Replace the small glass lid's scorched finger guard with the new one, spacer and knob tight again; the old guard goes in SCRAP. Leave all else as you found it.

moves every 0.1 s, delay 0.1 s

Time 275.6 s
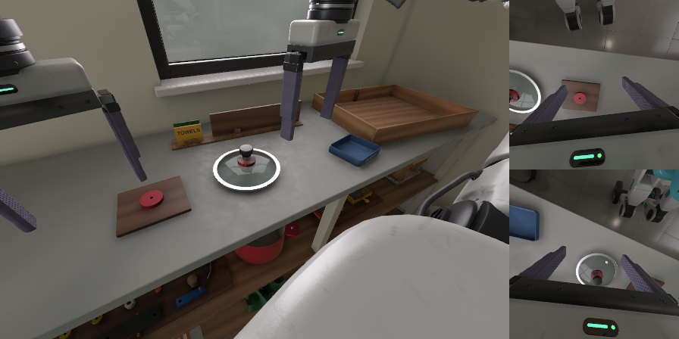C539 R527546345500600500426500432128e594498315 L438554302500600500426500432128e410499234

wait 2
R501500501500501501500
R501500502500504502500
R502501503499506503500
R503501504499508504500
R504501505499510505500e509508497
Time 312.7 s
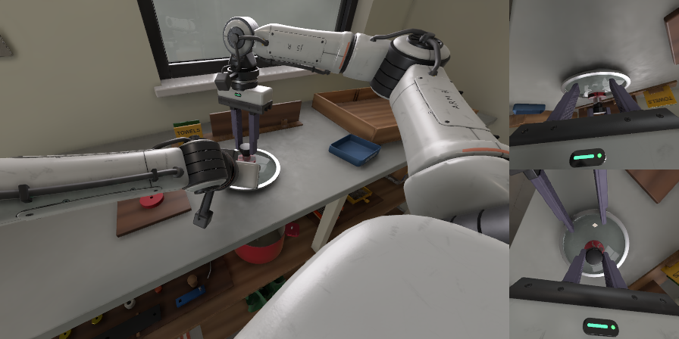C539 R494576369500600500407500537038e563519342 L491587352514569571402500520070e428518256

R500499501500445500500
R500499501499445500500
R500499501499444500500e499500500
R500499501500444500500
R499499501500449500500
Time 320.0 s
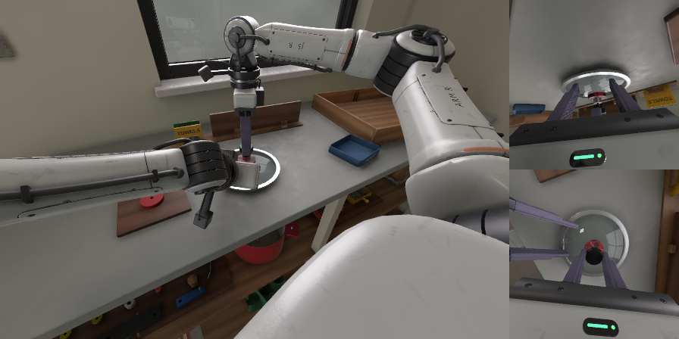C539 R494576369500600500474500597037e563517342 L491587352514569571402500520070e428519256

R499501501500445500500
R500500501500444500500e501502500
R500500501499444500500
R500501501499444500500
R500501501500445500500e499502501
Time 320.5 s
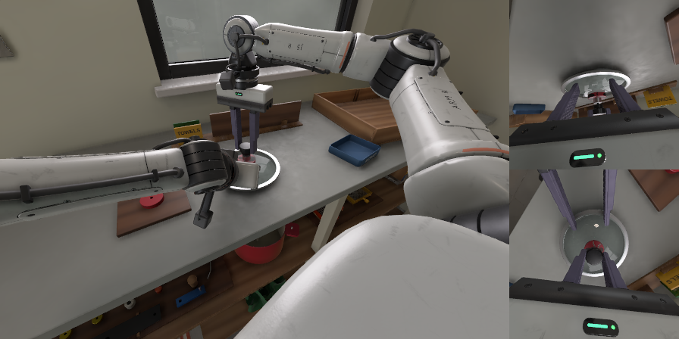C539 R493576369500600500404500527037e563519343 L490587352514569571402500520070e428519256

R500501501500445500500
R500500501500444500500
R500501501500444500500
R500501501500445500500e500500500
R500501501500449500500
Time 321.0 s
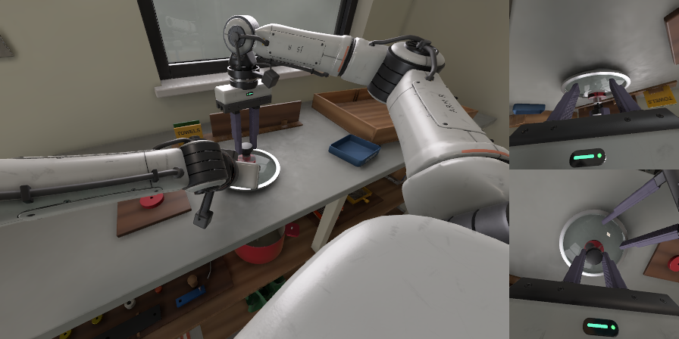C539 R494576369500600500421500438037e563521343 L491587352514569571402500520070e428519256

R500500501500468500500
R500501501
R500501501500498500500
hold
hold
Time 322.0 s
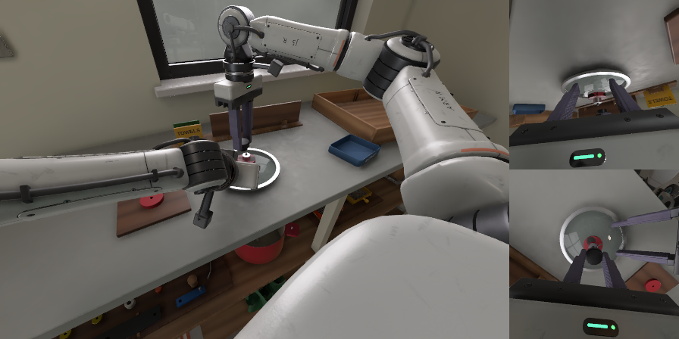C539 R487572369500600500442500419037e556518344 L490587352514569571402500520070e428519256

R453501507500516500500
R450503507500517501500
R451505507501517501500
R457511507501515500500
R465519506501512500500
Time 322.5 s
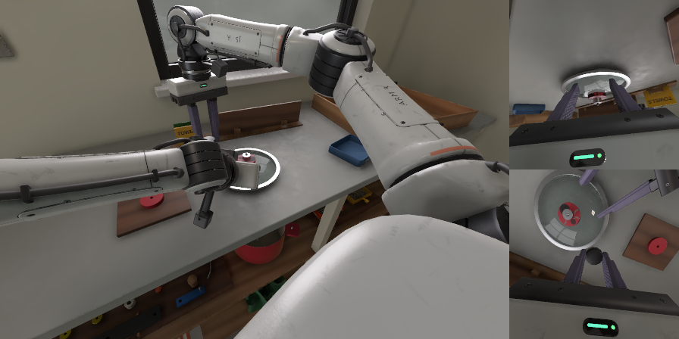C539 R462574373501600500420500440037e529517342 L491587352514569571402500520070e428519257

R479530504500507501500e481510498
R491537503500503501500
R498533502
R500525501
R500517501
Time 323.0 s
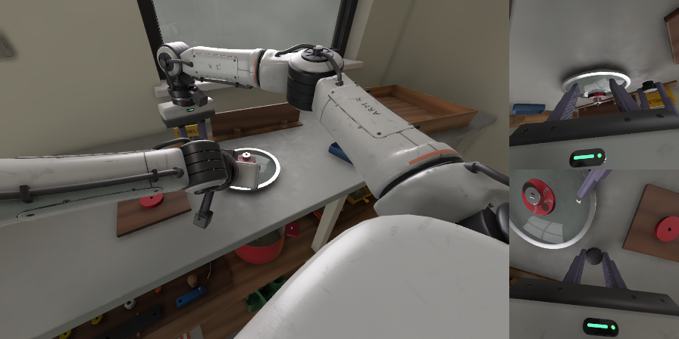C539 R457589373500600500416500446037e525524342 L490587352514569571402500520070e428519256

R500511501
R500506501
hold
hold
R500503501500500500515
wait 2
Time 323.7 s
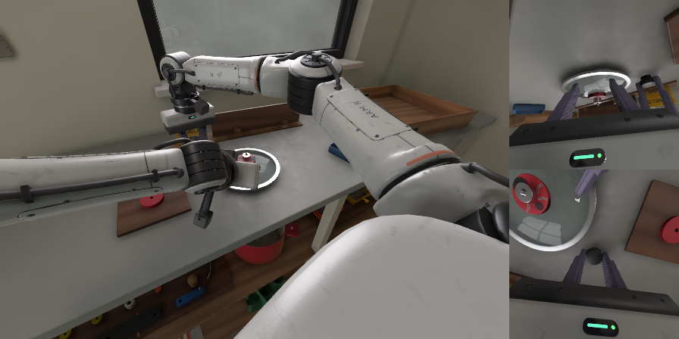C539 R457592374500600500416500446037e525525343 L490587352514569571402500520070e428519257

hold
hold
hold
R500498501
R500494501
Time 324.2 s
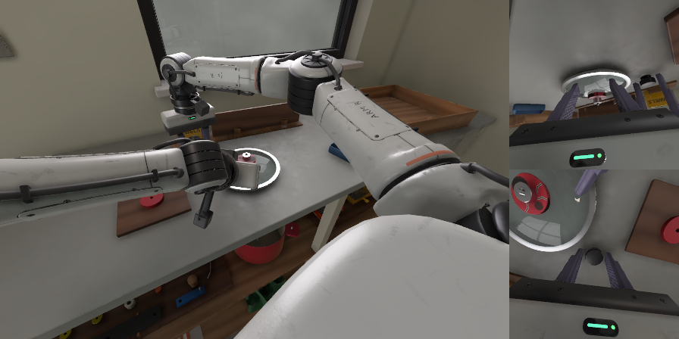C539 R457592373500600500416500445052e525525343 L491587352514569571402500520070e428519256

R500485501
R500475501
R505468500
R516467499
R530474498
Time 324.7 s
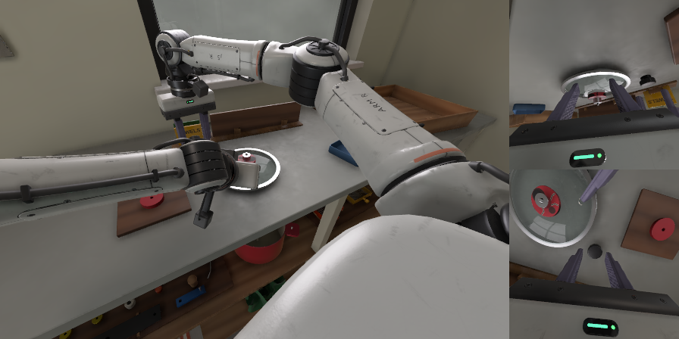C539 R460578373500600501416500445052e528519342 L491587352514569571402500520070e428519257

R542487496
R548497495
R549501495e550499502
R547503496
R543507496
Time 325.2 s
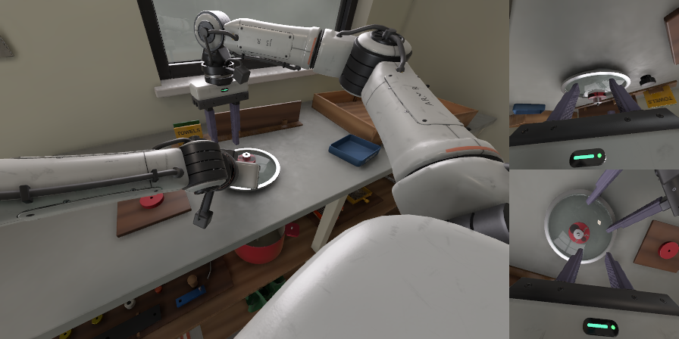C539 R484574370499600501416500445052e554518344 L490587352514569571402500520070e428519256

R533513497
R518518499
R506519500
R501515501
R500510501
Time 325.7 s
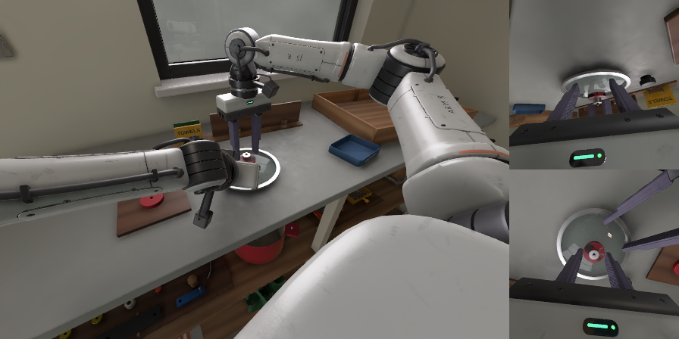C539 R494582369500600500416500445052e564522343 L491587352514569571402500520070e428519256

hold
hold
hold
R500501501500500500467
hold
hold
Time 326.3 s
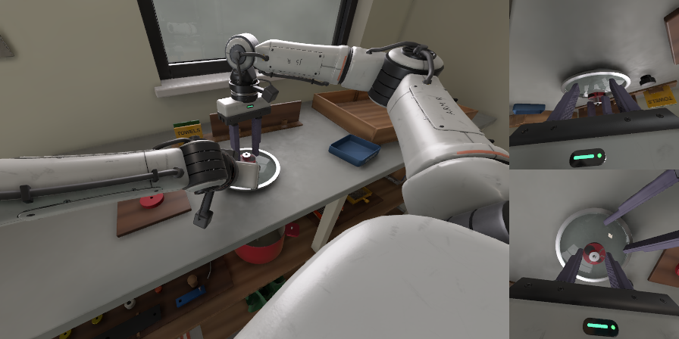C539 R494583369500600500416500445037e564523343 L491587352514569571402500520070e428519256

hold
R499501501500500500493
hold
R500498501
R500493501
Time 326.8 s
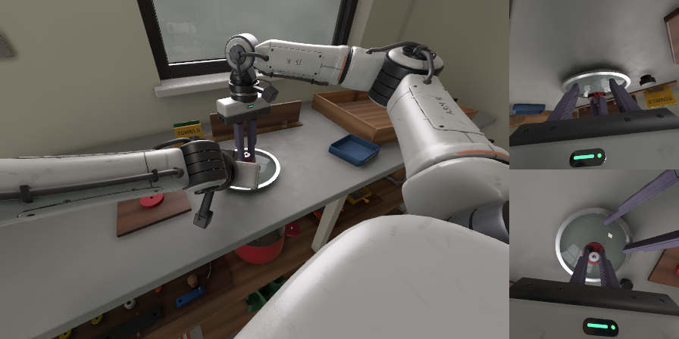C539 R494583369500600501416500445023e564522343 L491587352514569571402500520070e428519256

R500487501
R500483501
R501481501
R504480499
R514486494
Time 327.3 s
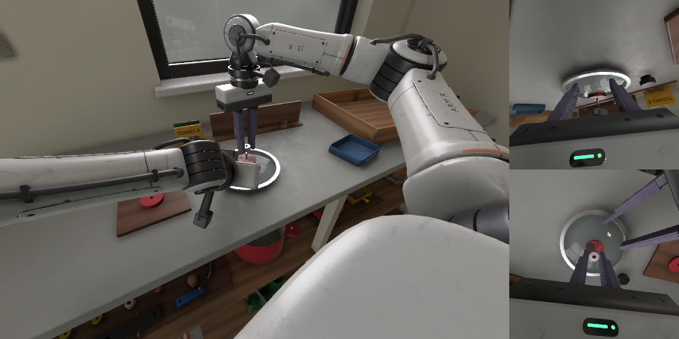C539 R494573368500600501416500445023e564520343 L491587352514569571402500520070e428519256

R529495486
R540501480e540508489
R546504478
R547509477
R547513476
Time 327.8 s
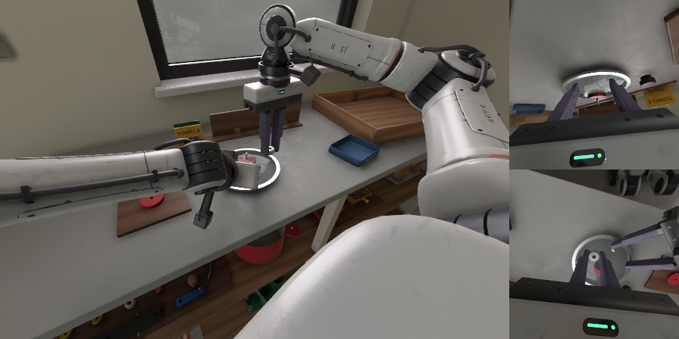C539 R515573358499600501416500446023e585526336 L491587352514569571402500520070e428519256

R539522481
R524536489
R511541495
R504534498499500499500
R501524500
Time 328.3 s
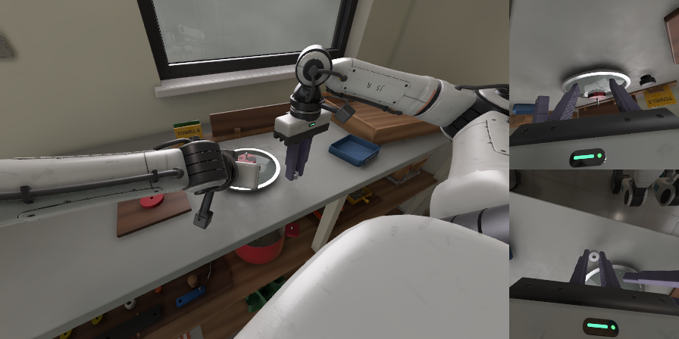C539 R527590351500600500416500445023e597536329 L490587352514569571402500520070e428519256

R500516501
R500510501
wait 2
R499501501500500500540
R499501501500500500540
R500501501500500500540
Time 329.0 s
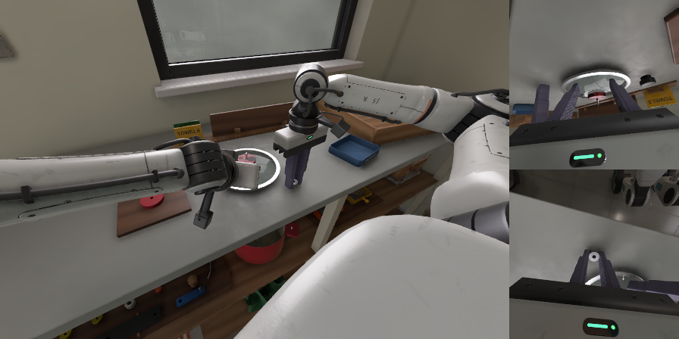C539 R527594352500600500416500445023e597537328 L491587352514569571402500520070e428519257

R500501501499500500540
R500501501499500500527
hold
hold
hold
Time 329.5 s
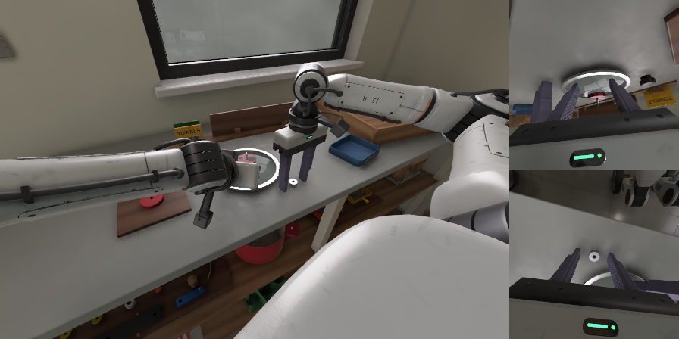C539 R527594352500600500416500446069e597537328 L491587352514569571402500520070e428519257

R500500501
R500496501
R500489501501500500500
R499479502502500501500
R497470503504500503500
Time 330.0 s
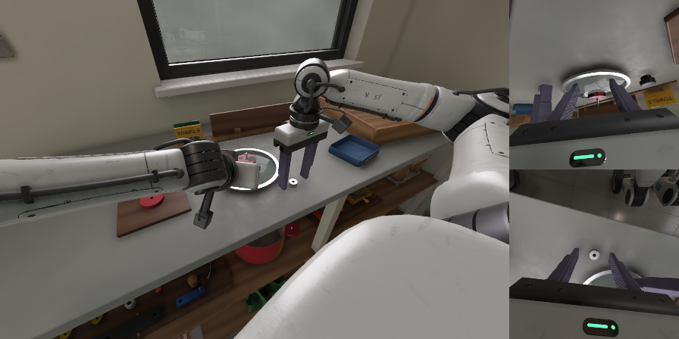C539 R527589352499600502416500445069e597536328 L491587352514569571402500520070e428519257

R489464507507500505500
R479464513509500506500
R467477519509500506500e483484511
R457492524508500506500e477481514
R453499527508500505500
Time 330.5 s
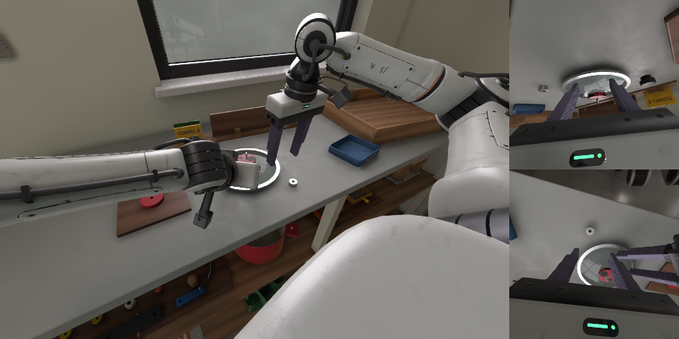C539 R513574359489598517416500445069e590529333 L490587352514569571402500520070e428519257

R453502526508500505500
R457509523508500506500
R464516519507500505500
R479522512504499503500
R491523506
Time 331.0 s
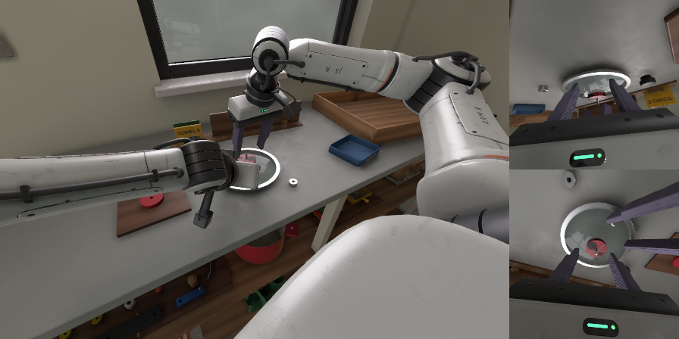C539 R493579370482594528416501445069e579526339 L491587352514569571402500520070e428519256

R499520502
R500514501
R500508501
hold
hold
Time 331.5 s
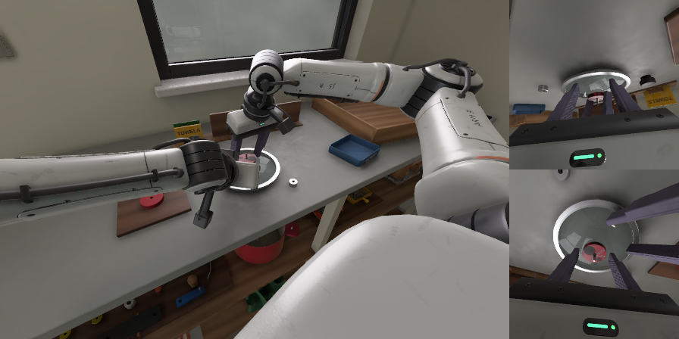C539 R493585370481594529417500445069e579528339 L490587352514569571402500520070e428519256

hold
R500501501500500500480
hold
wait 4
R500498501500500500494
R500493501
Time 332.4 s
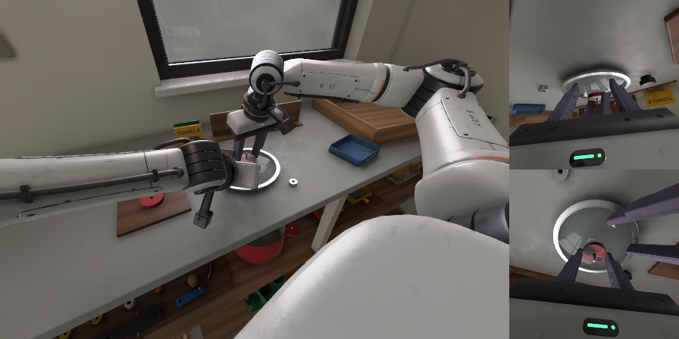C539 R493585370481594529417500445053e579528339 L491587352514569571402500520070e428519256

R500487501
R500483501
R500480501499501500500
R500479501e498490499
R509482504500502500500
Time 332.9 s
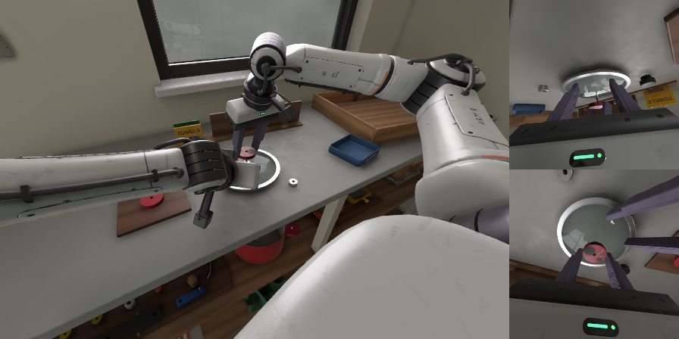C539 R493576370481594529416500446053e578524339 L491587352514569571402500520070e428519256

R524488507500505500500
R537494511500507500500
R547499514500508500500
R551502515500508499500
R552503515500508499500
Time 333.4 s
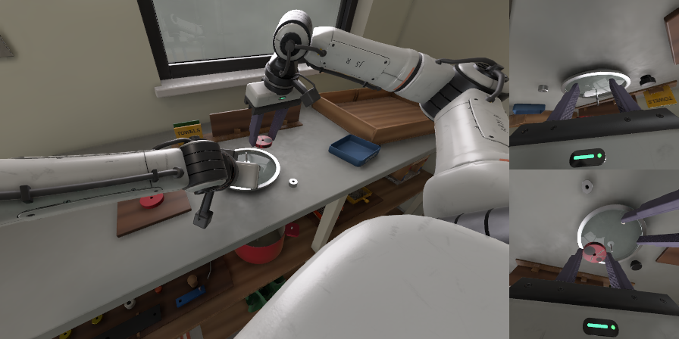C539 R511571375484594531411500455053e592530332 L491587352514569571402500520070e428519256

R552503515500508499500
R552503515500509500500
R552503515500509500500
R552503515500508499500
R552503515500508499500
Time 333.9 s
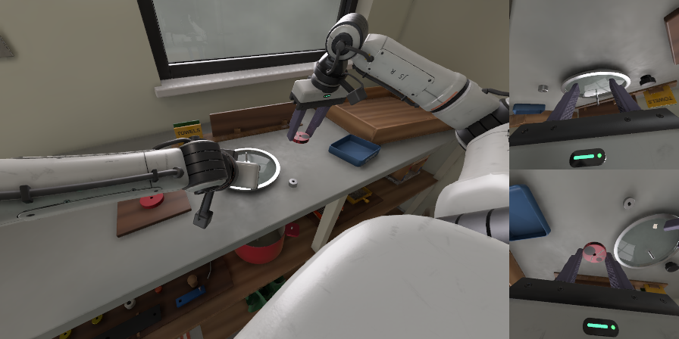C539 R539572382489594533405499469053e604541321 L490587352514569571402500520070e428519256

R552503515500509499500e511516485
R551503515500509499500
R551503515500508499500
R552503515500508499500
R552504515500509500500
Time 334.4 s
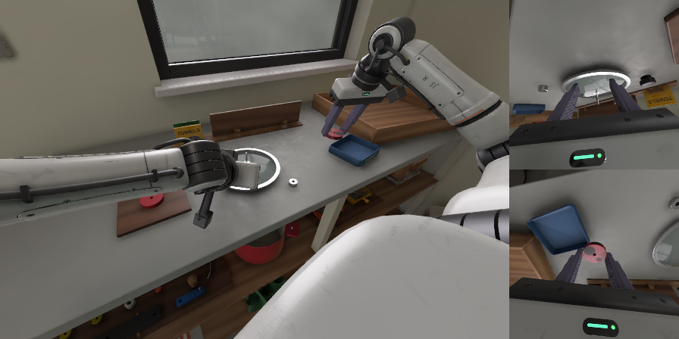C539 R568573389494594534401500484053e610547313 L491587352514569571402500520070e428519256

R544510513500508500500e504510492
R532520509500505499500
R519524506500503499500
R508519504
R501512502
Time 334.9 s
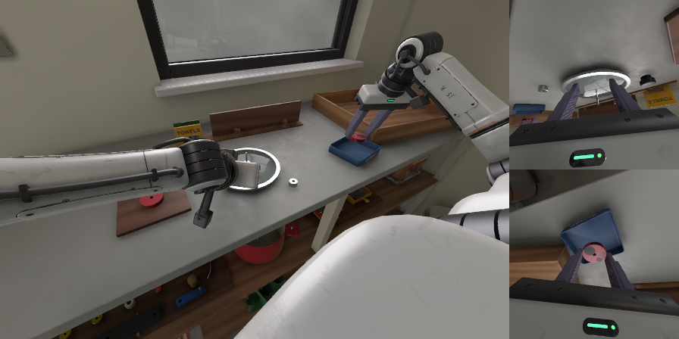C539 R586581394498594534400500494053e612551309 L490587352514569571402500520070e428518256

hold
hold
R500501501
hold
R500504501
R500508501
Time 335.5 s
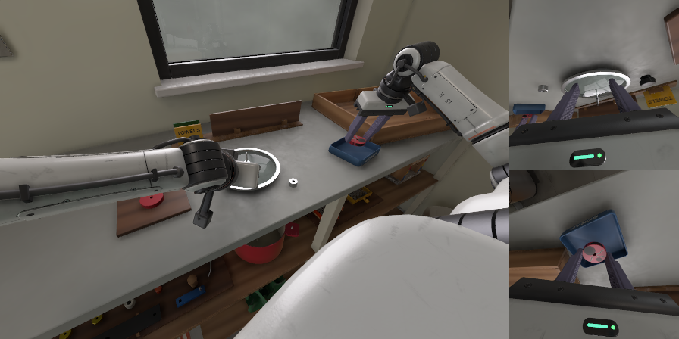C539 R586583394498594534400500494053e613551308 L491587352514569571402500520070e428518256

R500514501
R499518501
R499518501
R500513501e501505496
R500508500e500505498
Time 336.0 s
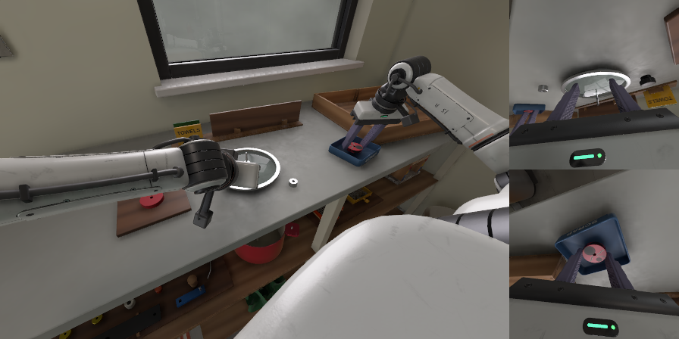C539 R586591394498594534400500494053e613552306 L491587352514569571402500520070e428518256

R500504501
R500502501
hold
hold
R500501501500500500513
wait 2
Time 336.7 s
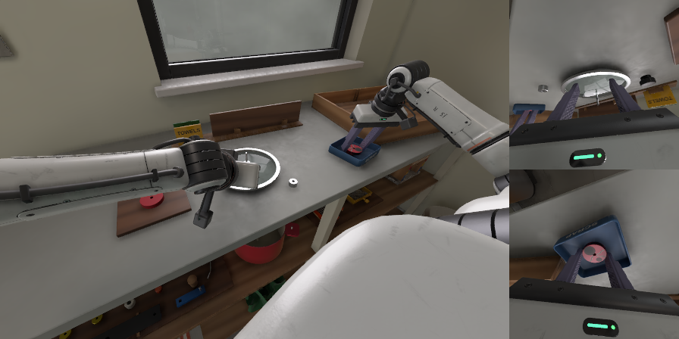C539 R586592394498594534400500494053e614554306 L491587352514569571402500520070e428519256

hold
hold
hold
R500498501
R500493501
R499483501
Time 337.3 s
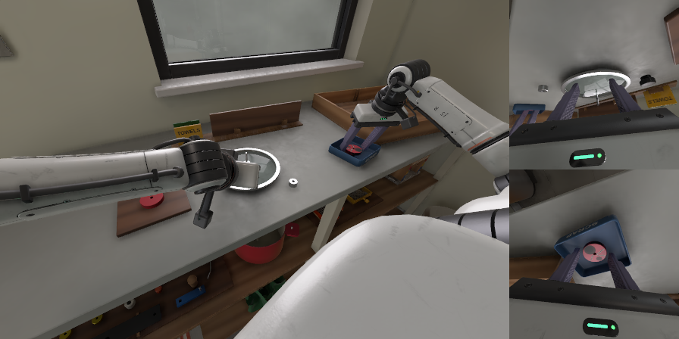C539 R586590394498594534400500494066e613553306 L491587352514569571402500520070e428519256

R499472501499499500500
R492467498498498499500
R478468492497496499500
R465477487496495499500e491489516
R456490484496495498500e492492513
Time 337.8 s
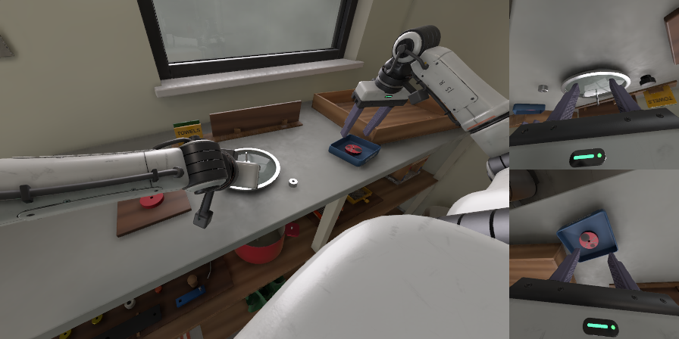C539 R577574391497595531401501489066e610548313 L490587352514569571402500520070e428519257

R451499482497495498500e492493512
R450502481497495499500
R450502481496495500500
R450502481496495500500
R450502481496495500500
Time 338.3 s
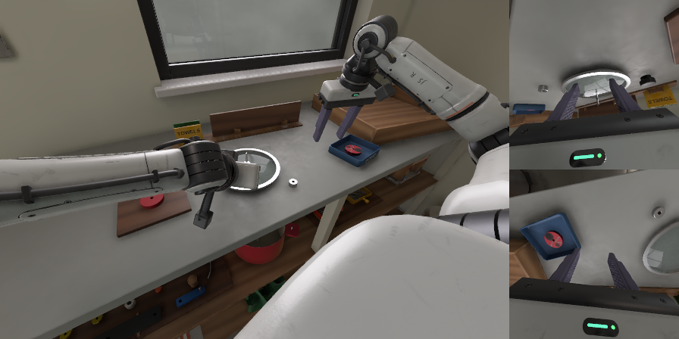C539 R550574380497597525402502480066e605541321 L491587352514569571402500520070e428519257

R450502482496495500500
R450501482497495499500
R450501481497495499500
R450501481496495500500
R451501482496496500500e470478518
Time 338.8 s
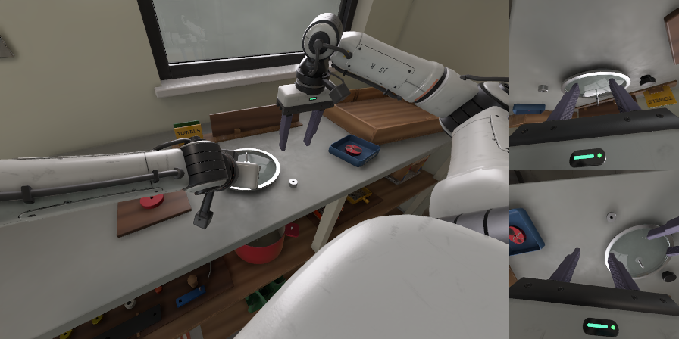C539 R526574371497598520404503472066e595533330 L491587352514569571402500520070e428519257

R451501482497496500500
R450501482497495500500
R450502481496495500500
R451501482497495499500
R451501482497495500500
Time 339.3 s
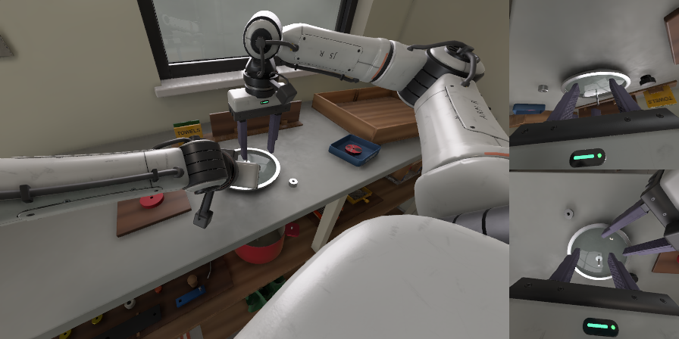C539 R496574359498599514407503463066e571520341 L491587352514569571402500520070e428518256

R450501481497495500500
R450501482497496500500e453487505
R450501481496495500500e453489502
R451501482497495500500e452492499
R451501482497495500500e451495496
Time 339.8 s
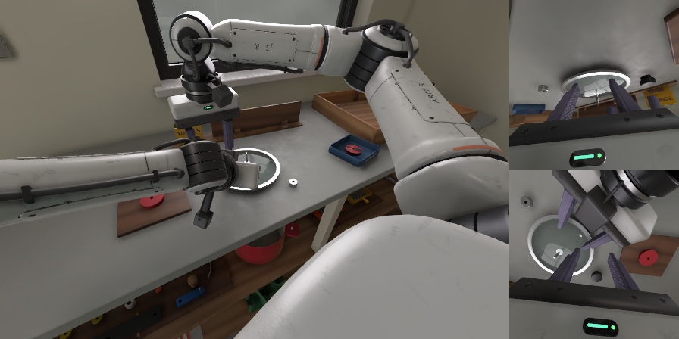C539 R469574348498600507411502455066e545515343 L491587352514569571402500520070e428519257

R451501481497496499500e451496493
R451501482497496499500e450499490
R451503482497495500500e451501487
R451505482497495500500
R460513485497496500500
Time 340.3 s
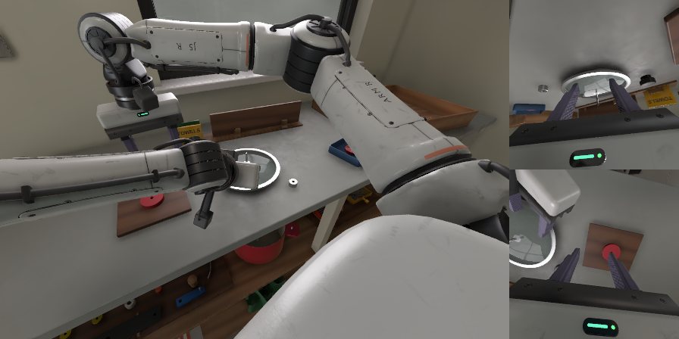C539 R445575339500600502415501448066e522514339 L491587352514569571402500520070e428519257

R474525491
R487528497500499501500
R495521500
R499512501
hold
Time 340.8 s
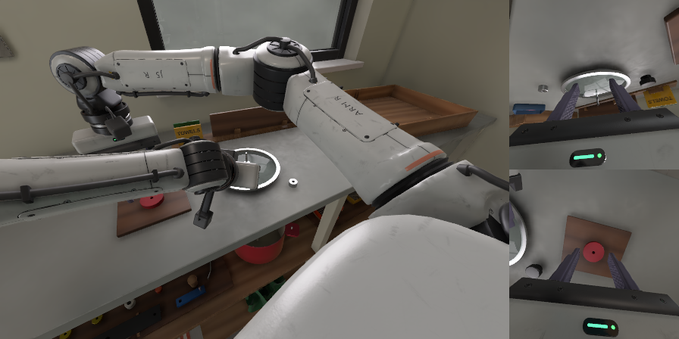C539 R435586335500600500416500445066e509520335 L491587352514569571402500520070e428519256

hold
hold
hold
R500506502
R500512502
R500515502
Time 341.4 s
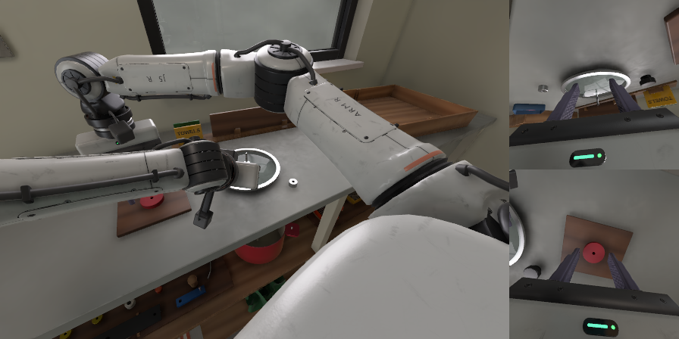C539 R435587335500600500416500445066e510520335 L490587352514569571402500520070e428519257

R500513502
R500508502
hold
hold
hold
R500501501500500500483
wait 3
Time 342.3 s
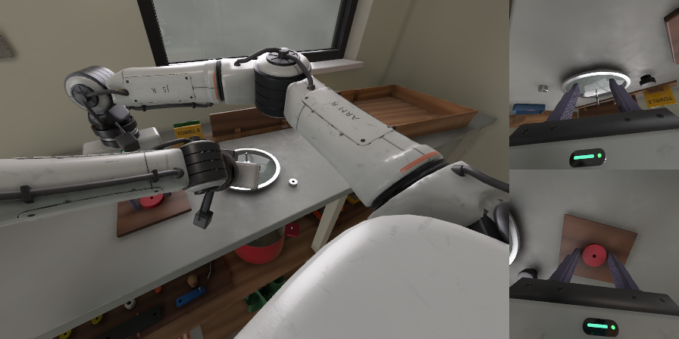C539 R435592336500600501416500445066e510523336 L491587352514569571402500520070e428519256

hold
hold
hold
R500501500499500500494
R500498500
R500492501
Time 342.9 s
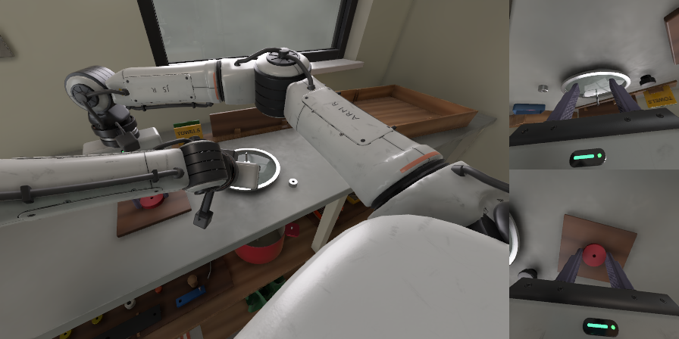C539 R435591335500600500416500445053e510523336 L491587352514569571402500520070e428519256

R500482502
R500470502
R508465506
R522468514
R536478522e534486511
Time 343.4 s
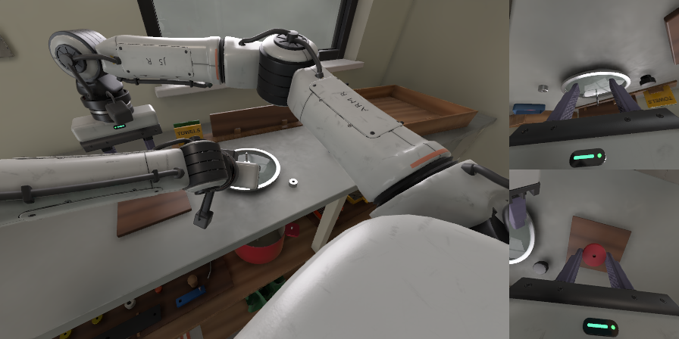C539 R439576338500600500416500445053e514516336 L491587352514569571402500520070e428519257

R544491526
R546499528
R547501529500500499500
R547501528
R547501528
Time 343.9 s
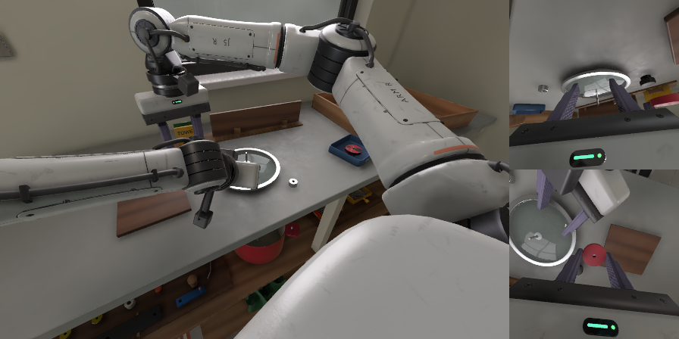C539 R462573351499600500416500445053e534515342 L491587352514569571402500520070e428519256

R547501529
R547501529
R544502527e535504499
R539503524
R529506518
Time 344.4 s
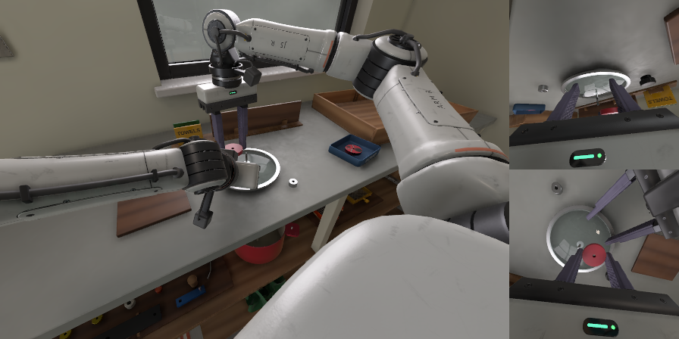C539 R487574365499600500416500445053e556519344 L490587352514569571402500520070e428519256

R517509511
R508508505
hold
R500502501
hold
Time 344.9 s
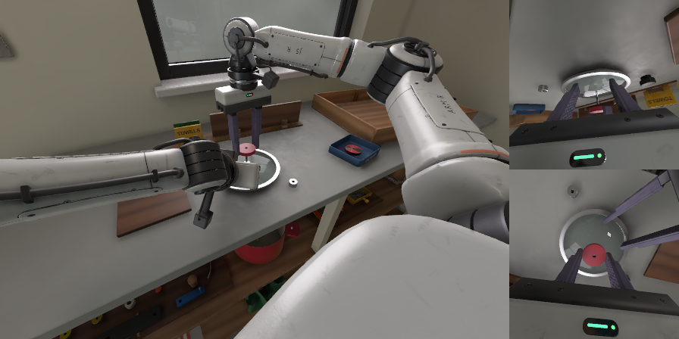C539 R494577369500600500416500445053e563521343 L491587352514569571402500520070e428519256

hold
R499503501
R499506501
R500507501
R500507501
R500509501
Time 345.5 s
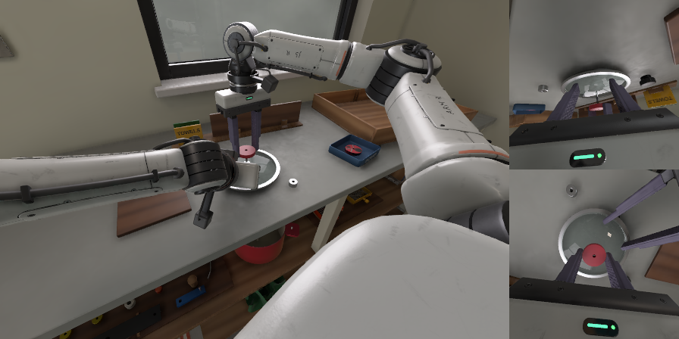C539 R493579369500600500416500445053e563522343 L491587352514569571402500520070e428519256

R500511501
R500513501
R500514501
R500512501
R500509501
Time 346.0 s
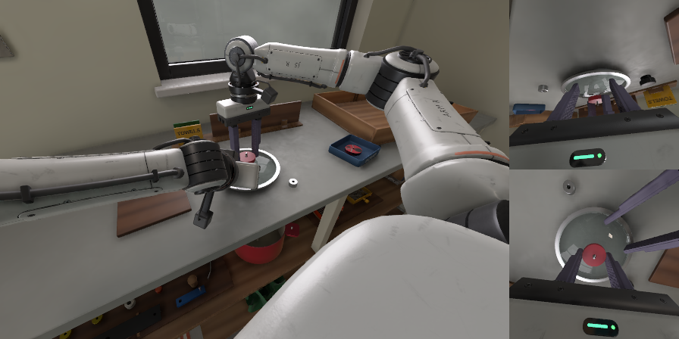C539 R493585369500600500416500445053e564524344 L491587352514569571402500520070e428519256

R499506501
hold
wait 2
R500502501500500500512
hold
hold
